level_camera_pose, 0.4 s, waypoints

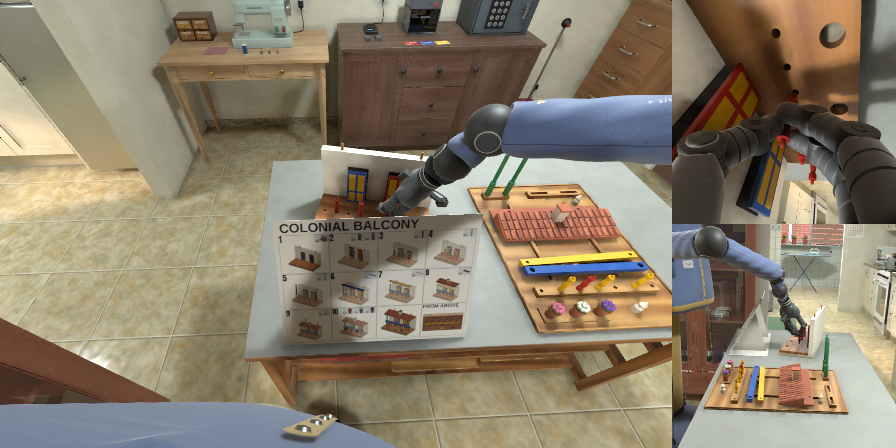R 152 605 594, -32 86 39, -53 18 -83, 0, tips 0 -12 176, 15 2 175, -15 14 179. Base. Camera 1482, 0 76 65, 100 0 0
R538651398468586539447518417000t500500500i500500500m500500500 B500500500

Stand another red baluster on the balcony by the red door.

R538654398t500510496i500499499m500483493
